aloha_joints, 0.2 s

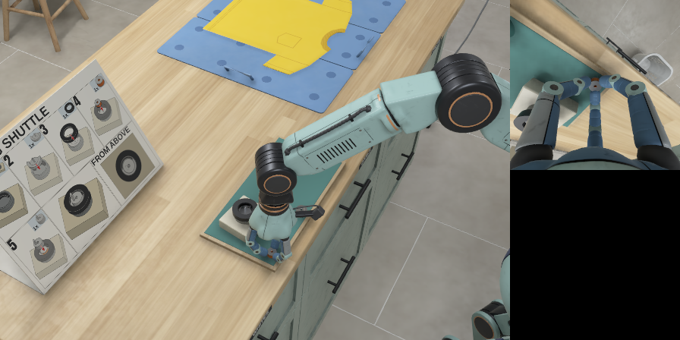R joints -54 48 73 -7 55 -61, 346 505 28, 0 1 -100, -49 87 1, 16, tips 0 -16 146, 14 8 146, -13 8 146. Torso joints 282. Base. Camera -265 991 1126, 55 -40 -74, -59 -81 0
[-0.947, 0.836, 1.269, -0.124, 0.955, -1.073, 0.11, 0.000, -0.016, 0.146, 0.014, 0.008, 0.146, -0.013, 0.008, 0.146, 0.282, 0.000, 0.000, 0.000]

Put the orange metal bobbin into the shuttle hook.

[-0.947, 0.829, 1.266, -0.123, 0.966, -1.074, 0.00, 0.000, -0.010, 0.144, 0.007, 0.004, 0.143, -0.006, 0.004, 0.143, 0.282, 0.000, 0.000, 0.000]
